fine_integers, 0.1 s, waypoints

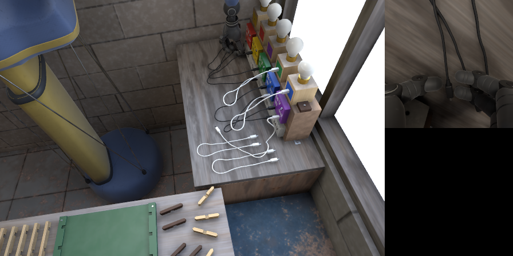R 831 -34 783, 6 2 -100, -30 95 0, 19, tips 0 -22 159, 15 19 159, -15 21 160. Camera 297 -1047 1683, 14 57 -81, 93 -36 -10
83126,-3436,78265,-4652,30389,192,1939,0,-2194,15855,1517,1914,15924,-1517,2076,16039

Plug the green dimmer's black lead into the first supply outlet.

83223,-3382,78179,-4704,30390,176,2023,0,-2241,15856,1517,2211,16027,-1517,2083,16034
